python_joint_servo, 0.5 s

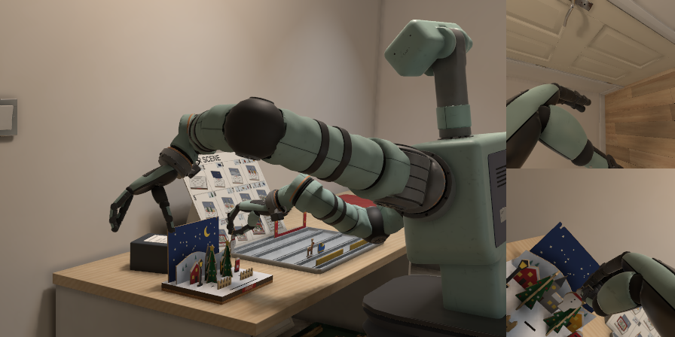R joints 57 18 -48 108 31 -114 100, 549 6 135, 42 -1 -91, 91 1 42, 2, tips 16 45 99, 16 58 105, 3 61 105. L joints 101 90 -88 113 106 -122 120, 478 432 232, -23 29 -93, -73 -68 -3, 81, tips 13 10 103, 18 -89 104, 3 -90 105. Torso joints 216. Base. Camera -348 1404 508, 52 -84 -13, -85 -53 4
right.servo_j([1.002, 0.318, -0.845, 1.881, 0.548, -1.989, 1.740])
right.gripper.move(0.002)
right.move_thumb(0.016, 0.045, 0.099)
right.move_index(0.016, 0.058, 0.105)
right.move_middle(0.003, 0.061, 0.105)
left.servo_j([1.761, 1.575, -1.536, 1.980, 1.844, -2.123, 2.103])
left.gripper.move(0.081)
left.move_thumb(0.013, 0.010, 0.103)
left.move_index(0.018, -0.089, 0.104)
left.move_middle(0.003, -0.090, 0.105)
torso.move(0.216)
base.move(0.000, 0.000, 0.000)

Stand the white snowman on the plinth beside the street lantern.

right.servo_j([1.078, 0.171, -0.948, 1.642, 0.449, -1.891, 1.792])
right.move_thumb(0.015, 0.045, 0.099)
right.move_index(0.016, 0.057, 0.105)
left.servo_j([1.763, 1.574, -1.536, 1.981, 1.848, -2.127, 2.106])
left.move_thumb(0.013, 0.011, 0.103)
